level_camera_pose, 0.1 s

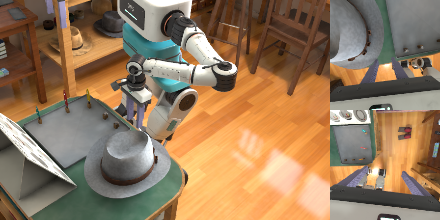R -389 808 1465, 0 100 0, -56 0 83, 128. L -43 1042 1122, 0 100 -2, -64 1 77, 48. Base. Camera 1164, 5 66 75, 100 -7 0
R403702616500600500444500583128 L489761530500600498436501577048 B500500500

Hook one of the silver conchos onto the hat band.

L481765539498600498432500574048
